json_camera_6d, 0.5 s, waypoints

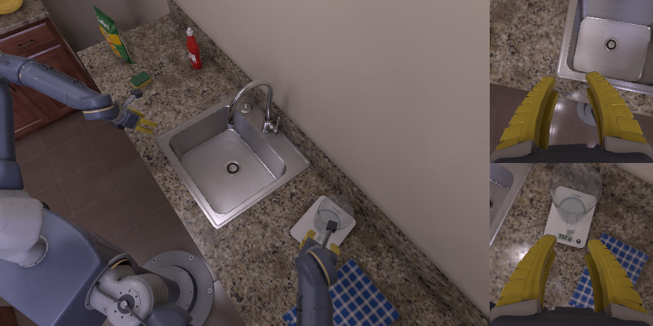R 238 255 884, 31 1 95, 83 49 -27, 54. L -379 -153 1083, 30 8 95, 79 54 -29, 52. Camera 2006, -1 -47 -88
{"right": {"position": [0.238, 0.255, 0.884], "rotation": [0.464, -0.874, -0.143, 0.831, 0.486, -0.271], "gripper": 0.054}, "left": {"position": [-0.379, -0.153, 1.083], "rotation": [0.537, -0.839, -0.093, 0.790, 0.538, -0.294], "gripper": 0.052}}

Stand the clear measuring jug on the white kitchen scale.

{"right": {"position": [0.234, 0.255, 0.871], "rotation": [0.454, -0.874, -0.175, 0.831, 0.486, -0.269], "gripper": 0.053}, "left": {"position": [-0.380, -0.153, 1.082], "rotation": [0.537, -0.839, -0.093, 0.790, 0.538, -0.293], "gripper": 0.051}}
